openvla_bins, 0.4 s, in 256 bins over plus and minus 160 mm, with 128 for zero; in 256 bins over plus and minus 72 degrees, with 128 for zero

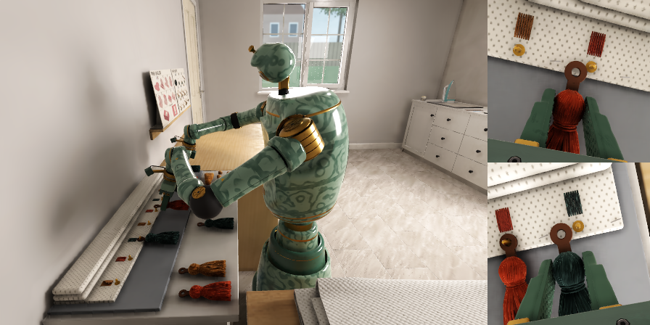R -323 32 1287, -33 88 34, -3 -37 93, 29. L -308 165 957, -32 88 34, -3 -37 93, 29. Base. Camera 1350, -1 -93 -37

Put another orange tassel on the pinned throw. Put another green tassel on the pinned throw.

125 129 137 129 129 128 3 122 128 138 128 128 128 45 128 128 128
